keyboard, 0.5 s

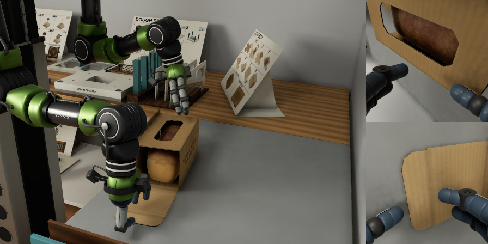R -93 518 698, 15 88 45, 22 -47 85, 43, tips 0 -33 130, 12 21 140, -12 34 141. L 13 394 990, 22 73 -65, 20 62 76, 54, tips 0 32 130, 12 -30 146, -12 -47 146. Base. Camera 548, 1 40 92, 100 -2 0

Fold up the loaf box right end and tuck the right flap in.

R> z10 index 0 7 4 middle 0 10 4
